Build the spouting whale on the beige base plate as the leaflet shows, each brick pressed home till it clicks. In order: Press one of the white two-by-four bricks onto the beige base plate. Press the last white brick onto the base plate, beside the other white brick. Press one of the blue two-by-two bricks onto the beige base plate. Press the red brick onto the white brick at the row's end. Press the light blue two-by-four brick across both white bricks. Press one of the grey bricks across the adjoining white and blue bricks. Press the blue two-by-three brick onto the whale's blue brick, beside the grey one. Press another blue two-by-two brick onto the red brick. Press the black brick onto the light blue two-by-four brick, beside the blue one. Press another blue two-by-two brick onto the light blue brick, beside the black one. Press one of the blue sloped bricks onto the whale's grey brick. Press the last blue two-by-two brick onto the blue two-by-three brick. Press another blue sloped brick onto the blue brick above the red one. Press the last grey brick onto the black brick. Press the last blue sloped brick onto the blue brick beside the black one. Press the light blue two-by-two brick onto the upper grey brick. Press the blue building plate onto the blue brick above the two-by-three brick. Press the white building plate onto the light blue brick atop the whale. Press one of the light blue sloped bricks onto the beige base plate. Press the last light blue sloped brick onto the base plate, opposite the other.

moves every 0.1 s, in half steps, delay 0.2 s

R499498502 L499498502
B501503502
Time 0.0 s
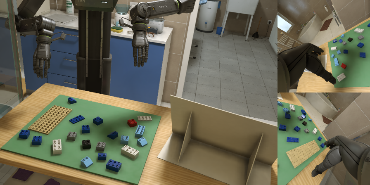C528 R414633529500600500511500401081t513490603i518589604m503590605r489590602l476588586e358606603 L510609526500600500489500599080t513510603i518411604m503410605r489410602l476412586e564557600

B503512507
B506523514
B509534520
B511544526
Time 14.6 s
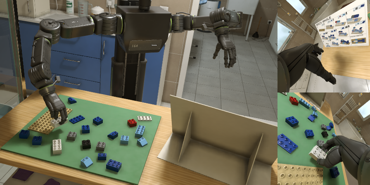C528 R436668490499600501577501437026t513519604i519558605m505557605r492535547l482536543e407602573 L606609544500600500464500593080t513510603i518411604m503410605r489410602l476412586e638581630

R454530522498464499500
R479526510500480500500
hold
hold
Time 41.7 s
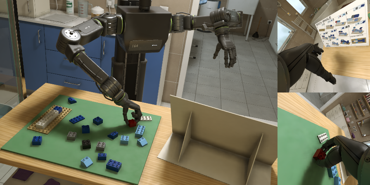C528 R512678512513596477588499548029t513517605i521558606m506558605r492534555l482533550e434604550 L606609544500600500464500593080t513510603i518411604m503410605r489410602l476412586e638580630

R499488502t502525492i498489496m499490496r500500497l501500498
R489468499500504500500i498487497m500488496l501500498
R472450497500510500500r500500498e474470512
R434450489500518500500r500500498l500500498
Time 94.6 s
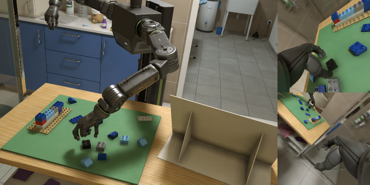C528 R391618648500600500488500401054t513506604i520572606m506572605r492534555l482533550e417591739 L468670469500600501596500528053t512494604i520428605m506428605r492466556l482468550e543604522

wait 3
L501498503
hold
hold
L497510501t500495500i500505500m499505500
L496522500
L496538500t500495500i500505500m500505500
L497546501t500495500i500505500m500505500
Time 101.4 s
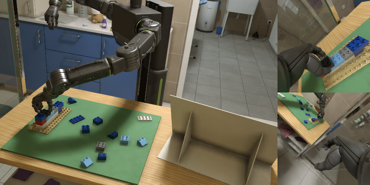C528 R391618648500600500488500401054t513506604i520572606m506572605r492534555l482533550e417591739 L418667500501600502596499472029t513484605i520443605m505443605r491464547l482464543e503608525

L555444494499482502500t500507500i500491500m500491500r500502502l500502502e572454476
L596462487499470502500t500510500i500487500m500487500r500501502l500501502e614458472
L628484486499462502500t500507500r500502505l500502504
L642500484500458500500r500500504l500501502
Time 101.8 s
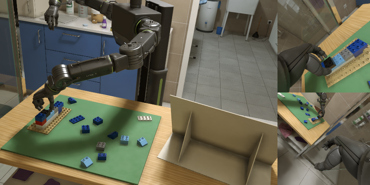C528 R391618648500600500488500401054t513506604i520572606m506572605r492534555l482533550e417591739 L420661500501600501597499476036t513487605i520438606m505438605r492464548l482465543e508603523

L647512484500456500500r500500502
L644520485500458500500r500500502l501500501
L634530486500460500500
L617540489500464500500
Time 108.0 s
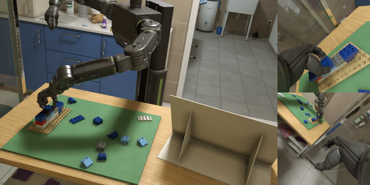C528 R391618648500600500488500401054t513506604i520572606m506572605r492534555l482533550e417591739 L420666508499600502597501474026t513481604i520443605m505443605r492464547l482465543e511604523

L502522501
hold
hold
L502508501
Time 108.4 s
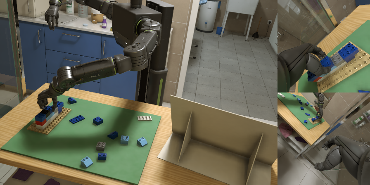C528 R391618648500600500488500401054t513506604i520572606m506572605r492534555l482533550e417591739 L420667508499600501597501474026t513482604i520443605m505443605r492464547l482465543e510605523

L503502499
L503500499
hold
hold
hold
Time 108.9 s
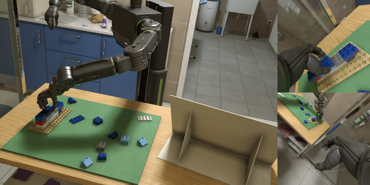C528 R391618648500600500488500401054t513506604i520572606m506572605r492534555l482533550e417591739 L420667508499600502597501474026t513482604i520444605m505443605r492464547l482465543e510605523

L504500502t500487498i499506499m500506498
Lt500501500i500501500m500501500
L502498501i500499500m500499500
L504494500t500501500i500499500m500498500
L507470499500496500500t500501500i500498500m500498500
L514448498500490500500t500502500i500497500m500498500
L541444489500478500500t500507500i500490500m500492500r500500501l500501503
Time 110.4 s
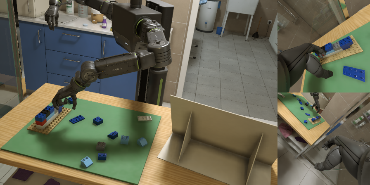C528 R391618648500600500488500401054t513506604i520572606m506572605r492534555l482533550e417591739 L443660502499600500599501511053t513494604i520428606m506428605r492466553l482467548e536598521

L613512471500450500500
L613512471501450498500
L613512471501450498500
L614512472501448498500
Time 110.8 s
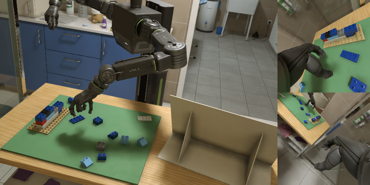C528 R391618648500600500488500401054t513506604i520572606m506572605r492534555l482533550e417591739 L458662497499600500594501535053t513494604i520428606m506428605r492466555l482467549e553599524

L614512472498448499500
L610516472498450499500
L603520473498454499500e558514540
L580526479501460498500
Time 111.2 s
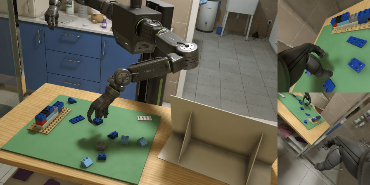C528 R391618648500600500488500401054t513506604i520572606m506572605r492534555l482533550e417591739 L479664492499600501578500563053t513494604i520428606m506428605r492466555l482467550e566601530

L555530487501470498500
L532524494501480498500
hold
hold
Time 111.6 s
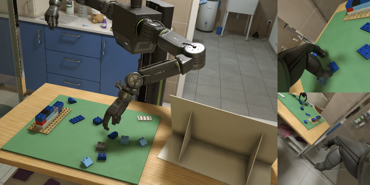C528 R391618648500600500488500401054t513506604i520572606m506572605r492534555l482533550e417591739 L492668488499600500561500579053t513494604i520428606m506428605r492466555l482467550e574603535

hold
hold
hold
hold
hold
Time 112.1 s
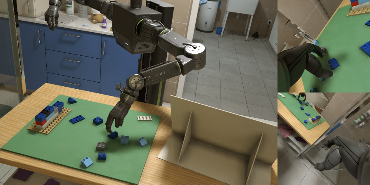C528 R391618648500600500488500401054t513506604i520572606m506572605r492534555l482533550e417591739 L494670487500600500558500582053t513494604i520428606m506428605r492466555l482467550e574603536

L499500502
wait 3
L497510501t500497500i500502500m500503500
L496524500t500495500i500504500m500505500
L496540500t500495500m500505500
L500546500t500495500i500504500m500505500
L500536500t500496500i500505500m500505500
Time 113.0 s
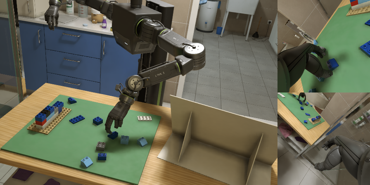C528 R391618648500600500488500401054t513506604i520572606m506572605r492534555l482533550e417591739 L494671487500600500558500582051t513493604i520429606m506430605r492466555l482467550e573603535

Lt500496500i500505500m500505500
L501508503t500496500i500505500m500506500
Lt500496500i500506500m500506500
Lt500496500i500506500m500506500
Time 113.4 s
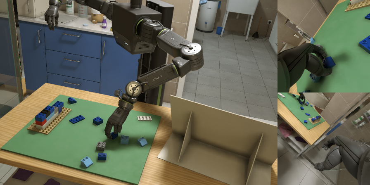C528 R391618648500600500488500401054t513506604i520572606m506572605r492534555l482533550e417591739 L493678487500600501558499582038t513487604i520435606m506437606r492466555l482467550e570603533

L502498501500502500500t500496500i500506500m500506500
L502498501t500501500i500506500m500501500
Lt500496499i500503499m500503498
L502496501t501486497i499506498m499507497r500500499l500500499
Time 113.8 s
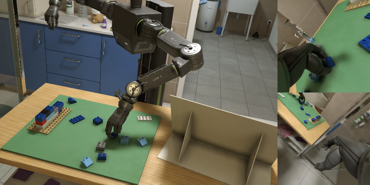C528 R391618648500600500488500401054t513506604i520572606m506572605r492534555l482533550e417591739 L493678487500600500558500581029t513484605i520442606m506442606r492466555l482467550e570603533

L499490502t502476494i498509497m499510496r500500497l500500498
L493470505500506500500t502474493i498511497m499511496
L479450510499516502500i499512497m500512496l501500498
L454440520499528502500r500500498l501499498
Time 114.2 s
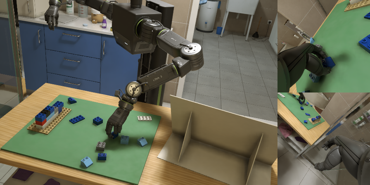C528 R391618648500600500488500401054t513506604i520572606m506572605r492534555l482533550e417591739 L493678487500600501558499581027t513483604i520443605m505444605r492466554l482467549e571603533

L428442531500540500500i499512496r500500498
L407452539500546500500m499512495r500500498l500500498
L396460542500550500500
L393464545500550500500r500500498l500500498
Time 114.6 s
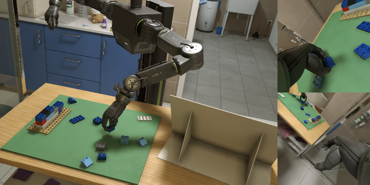C528 R391618648500600500488500401054t513506604i520572606m506572605r492534555l482533550e417591739 L487670490500600500568500573026t513483605i521444606m506444605r492466551l483467546e570602533

L392466547500552500500
L391466548499552502500
L390466546501552503500i498511497r499499499l500499499
Re499500497 L390468546501550503500e410480471
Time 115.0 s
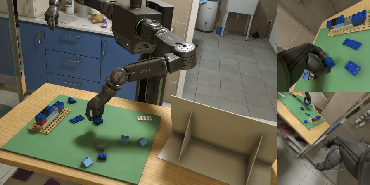C528 R391618648500600500488500401054t513506604i520572606m506572605r492534555l482533550e417591739 L470664496501600500585499552026t512483605i520444605m506444605r492467549l482467544e560601528

L390468546500550500500
L390470546500550500500
L390472546500552500500t503475492r500499499l500499499
L389480547499552502500
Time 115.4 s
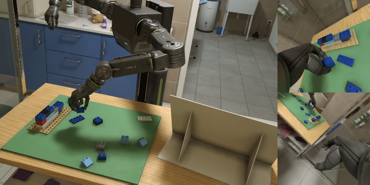C528 R391618648500600500488500401054t513506604i520572606m506572605r492534555l482533550e417591739 L453659503500600500597500526026t512483605i520444605m506444605r491466548l482466544e547598523

L389492547499552502500
L398512543501550503500
L414534538501546503500
L442546527501536503500
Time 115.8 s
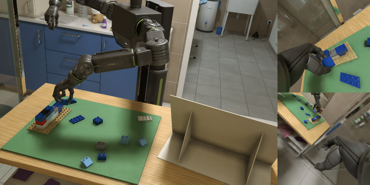C528 R391618648500600500488500401054t513506604i520572606m506572605r492534555l482533550e417591739 L435656510501600500600499498026t513482604i520443605m506444605r492465547l482465543e530596521

L470548516499524502500
L489534508499514502500
L498520504
hold
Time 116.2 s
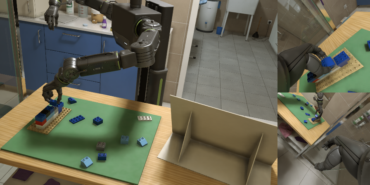C528 R391618648500600500488500401054t513506604i520572606m506572605r492534555l482533550e417591739 L423662515500600500597500476026t513482604i520443605m506444605r492465547l482465543e517601521

hold
hold
hold
L502498501
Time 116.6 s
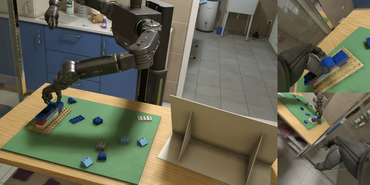C528 R391618648500600500488500401054t513506604i520572606m506572605r492534555l482533550e417591739 L423664516500600500596500473026t513482604i520443605m506444605r492465547l482465543e515602522

hold
Lt501476493r500499499
hold
L504498502
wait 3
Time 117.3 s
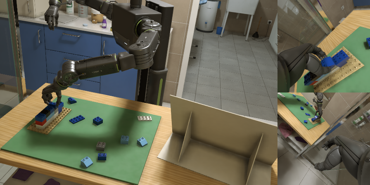C528 R391618648500600500488500401054t513506604i520572606m506572605r492534555l482533550e417591739 L423664516500600500596500473026t513482604i520443605m506444605r492464547l482465543e515602522

L498500499500502500500
L495502497498504499500
L495504497
L496506498
L500506500
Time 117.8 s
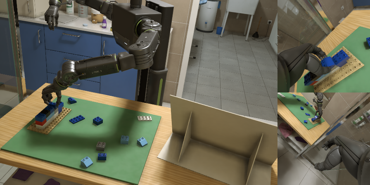C528 R391618648500600500488500401054t513506604i520572606m506572605r492534555l482533550e417591739 L423665515500600500596500472026t513482604i520443605m506444605r492464547l482465543e515602522

L502508501
L502512501
L502516501e490500502
L502520501e490506502
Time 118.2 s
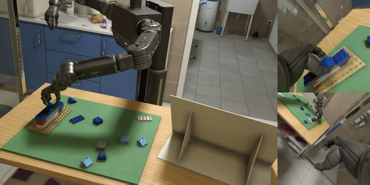C528 R391618648500600500488500401054t513506604i520572606m506572605r492534555l482533550e417591739 L422666515500600499596499472026t513482604i520443605m506444605r492464547l482465543e514603522

L502524501e492504503
Le495510502
L503516499
L503508499m499510497
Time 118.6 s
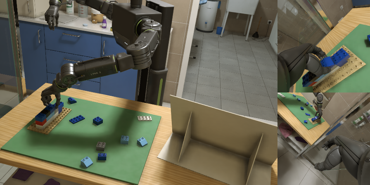C528 R391618648500600500488500401054t513506604i520572606m506572605r492534555l482533550e417591739 L422667515500600499596500472026t512483604i520444605m506444605r492464547l482465543e513603522

L503500499
L503498499
hold
hold
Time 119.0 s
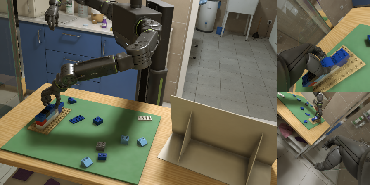C528 R391618648500600500488500401054t513506604i520572606m506572605r492534555l482533550e417591739 L422667515500600499596500472026t512483604i520444605m505444605r492464547l482465543e513603522

hold
Lt501487497i499506498m500506498
L503498499t500501500i500501500m500501500
Li500499500m500499500
L503492499t500501500i500498500m500498500
L504472500t500501500i500498500m500498500
L513450500500504500500t500502500i500497500m500497500
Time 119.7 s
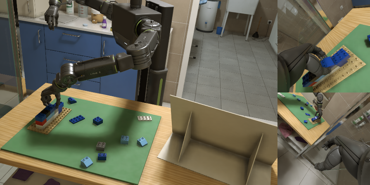C528 R391618648500600500488500401054t513506604i520572606m506572605r492534555l482533550e417591739 L422667515500600499596499471029t512485604i520443606m505443606r492464547l482465543e513603522

L547448499500512500500t500507500i500491500m500491500r500501503l500501503
L584462497500520500500t500510500i500487500m500487500
L615486493502524501500t500507500r500502506l501502505e597494493
L631504494502528501500r500501503l500500503
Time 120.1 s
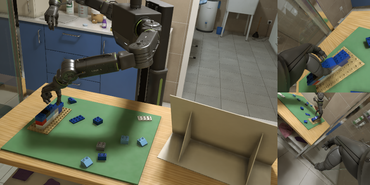C528 R391618648500600500488500401054t513506604i520572606m506572605r492534555l482533550e417591739 L424661515500600499595499470036t512487604i520438606m505438606r492464547l482465543e516601521

L635514494503528499500l500500502
L637520495503528499500r500500502l500500501
L636520492503528499500l500500501
L635522494501528498500l500500501
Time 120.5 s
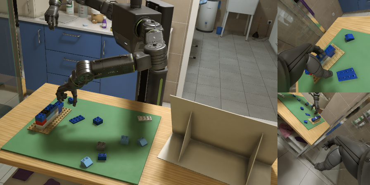C528 R391618648500600500488500401054t513506604i520572606m506572605r492534555l482533550e417591739 L443661513500600499590500457053t512494604i520428606m505428606r492466552l482466548e533601521

L626524494501528498500r500500502l500500501
L609528496501524498500
L580532497503520499500
L552532499503514499500l501501501
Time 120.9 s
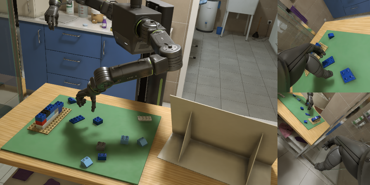C528 R391618648500600500488500401054t513506604i520572606m506572605r492534555l482533550e417591739 L463664512500600499583500444054t512494604i520428606m505428606r492466554l482466549e548602523

L530524499
L513514500500504500500
hold
L504500502
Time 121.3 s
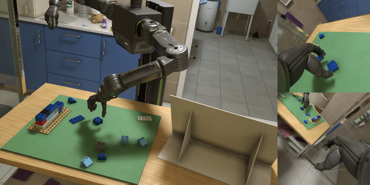C528 R391618648500600500488500401054t513506604i520572606m506572605r492534555l482533550e417591739 L474669511500600501577500437054t512494604i520428606m505428606r492466555l482467550e553602525

hold
hold
L498510499t500497500i500502500m500503500
L495524497t500495500i500504500m500505500
L495540497t500495500i500504500m500505500
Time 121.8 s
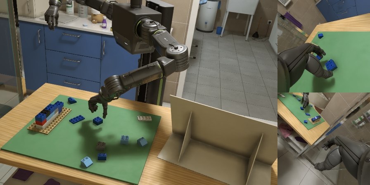C528 R391618648500600500488500401054t513506604i520572606m506572605r492534555l482533550e417591739 L474670511500600500577500436054t512494604i520428606m505428606r492466555l482467550e554602525

L496548500t500495500i500505500m500506500
L500538500t500496500i500505500m500506500
L501522503t500496500i500505500m500506500
Lt500496500i500505500m500506500
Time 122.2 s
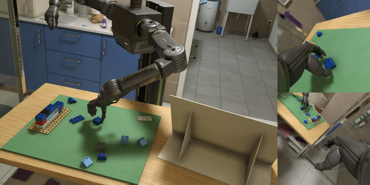C528 R391618648500600500488500401054t513506604i520572606m506572605r492534555l482533550e417591739 L474674511500600501577500436045t512490604i520431606m505433606r492466555l482467550e551604524

Lt500496500i500505500m500506500
Lt500496500i500506500m500506500
Lt500496500i500506500m500506500
Lt500501500i500506500m500501499
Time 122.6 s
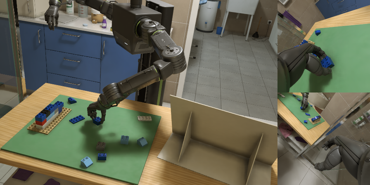C528 R391618648500600500488500401054t513506604i520572606m506572605r492534555l482533550e417591739 L473678511500600500577500436032t513484605i520439606m505441606r492466555l482467550e550604524

Lt500498500i500501500m500503499
L502496501t501488498i499504499m500506498r500500499l500500499
L500490500t502478494i499508497m500510496r500500497l500500498
L496472503500498500500t502474492i499511496m499513495
